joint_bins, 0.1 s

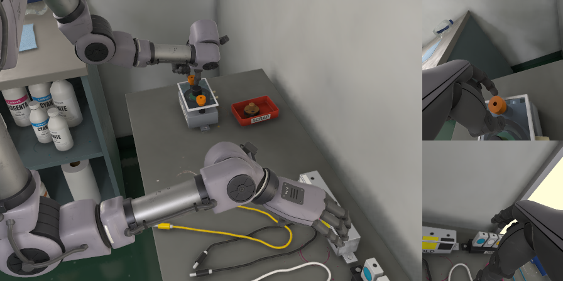R joints -7 3 105 159 50 -141, 494 -220 184, 30 -2 -95, 84 -47 27, 96, tips 15 -12 123, 26 105 124, 5 106 125, -16 106 122, -40 102 103. L joints 14 11 59 -23 -88 115, 409 481 98, 0 0 -100, 42 -91 0, 22, tips 14 -21 124, 23 -73 125, 5 -43 74, -11 -40 66, -27 -37 60. Torso joints 761. Base. Camera 207 -662 838, 16 73 -66, 97 -26 -5

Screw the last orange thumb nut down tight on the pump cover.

128 128 128 128 128 128 255 128 128 128 128 128 128 128 128 128 128 128 128 128 128 128 128 128 128 128 128 128 52 129 126 128 128 131 128 128 128 128 128 128 128 128 128 128 128 128 128 128
